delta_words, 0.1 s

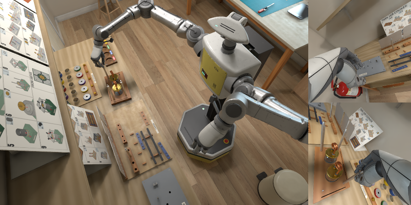R -458 1031 959, 1 100 2, -44 2 -90, 3, tips 17 39 134, 26 60 135, 7 57 134, -11 44 67. L 131 805 275, 0 100 0, 76 0 65, 35, tips 14 -25 134, 26 -77 136, 7 -77 135, -11 -43 71. Base. Camera 2061, -7 85 52, 100 8 0

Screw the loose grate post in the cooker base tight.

R right 1 up 1 near 2 tipnear 1 cw 21 tipleft 1 close 3t501512496i498491497m499495498r500500497 L down 1 near 2 tipaway 0 close 1t499500500i500501500r500500500
